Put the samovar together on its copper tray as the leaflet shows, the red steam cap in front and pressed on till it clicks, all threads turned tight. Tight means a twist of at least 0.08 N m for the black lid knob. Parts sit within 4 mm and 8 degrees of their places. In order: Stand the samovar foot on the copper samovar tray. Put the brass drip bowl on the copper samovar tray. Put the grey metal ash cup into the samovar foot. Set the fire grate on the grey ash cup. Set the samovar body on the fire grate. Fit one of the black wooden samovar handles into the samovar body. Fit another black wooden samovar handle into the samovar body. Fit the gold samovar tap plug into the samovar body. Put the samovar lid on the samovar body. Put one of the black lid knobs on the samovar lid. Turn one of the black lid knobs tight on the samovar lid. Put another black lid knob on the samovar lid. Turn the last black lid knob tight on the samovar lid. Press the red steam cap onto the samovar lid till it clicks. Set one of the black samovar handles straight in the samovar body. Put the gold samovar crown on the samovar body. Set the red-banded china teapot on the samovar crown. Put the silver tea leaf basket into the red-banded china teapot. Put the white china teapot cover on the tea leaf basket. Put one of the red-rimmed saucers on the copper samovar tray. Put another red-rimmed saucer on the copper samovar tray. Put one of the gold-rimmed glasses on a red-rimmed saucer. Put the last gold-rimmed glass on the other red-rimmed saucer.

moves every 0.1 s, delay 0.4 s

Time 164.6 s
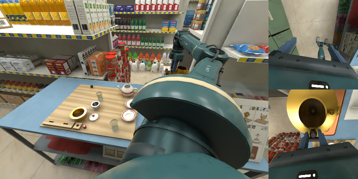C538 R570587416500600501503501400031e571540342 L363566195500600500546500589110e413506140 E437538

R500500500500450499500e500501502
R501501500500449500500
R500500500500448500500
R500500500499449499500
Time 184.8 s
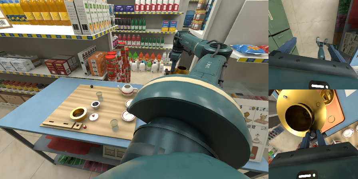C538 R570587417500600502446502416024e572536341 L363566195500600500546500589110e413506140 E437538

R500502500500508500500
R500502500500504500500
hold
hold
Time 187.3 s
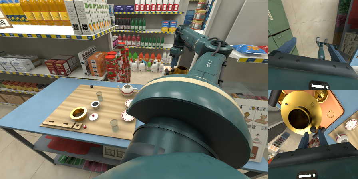C538 R570579417500600501430501429032e571534341 L363566195500600500546500589110e413506140 E437538

B502501500
B507502500
B515504500
B523507500
B531510500
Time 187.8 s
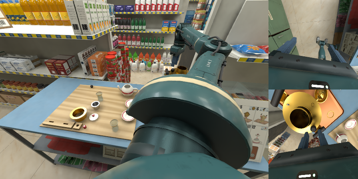C538 R570578417500600501430501429032e570533342 L363566195500600500546500589110e413506140 E437538

B539512499
B546514499
B551516499
B556518500
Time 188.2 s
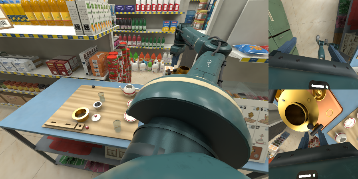C538 R570578417500600501430501429032e570533342 L363566195500600500546500589110e413506140 E437538

B560519500
B565520499
B567521499
B569522499
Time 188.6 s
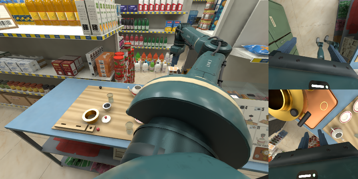C538 R570578417500600501430501429032e570533341 L363566195500600500546500589110e413506140 E437538

B570522499
B569521499
B568521499
B567521499
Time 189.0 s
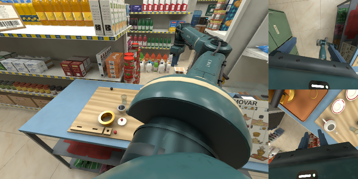C538 R570578417500600501430501429032e566533342 L363566195500600500546500589110e410506141 E437538

B564520499
B559518500
B554517500
B549515500
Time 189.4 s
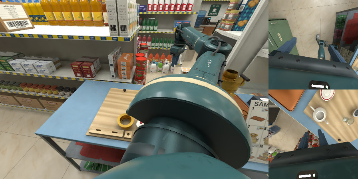C538 R570578417500600501430501429032e570533342 L363566195500600500546500589110e413506140 E437538

B543513499
B536511499
B528509500
B520507500
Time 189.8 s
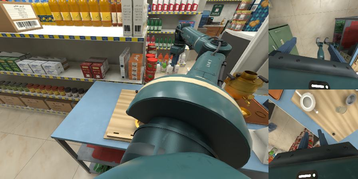C538 R570578417501600501430501429032e570533342 L363566195500600500546500589110e413506140 E437538

B512504500
hold
hold
hold
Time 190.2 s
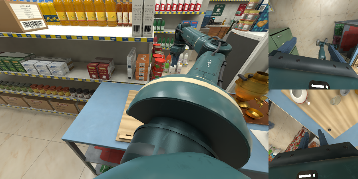C538 R570578417501600501430501429032e570533341 L363566195501600500546500589110e414506140 E437538

hold
hold
R497506501500496500508
R493513501500491500500
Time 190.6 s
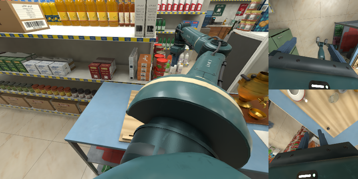C538 R570578417501600501430501429032e570533342 L363566195500600500546500589110e413506140 E437538

R486524501500482500500
R481534501500474500500
R475544501499466500500
R471550502499461500500
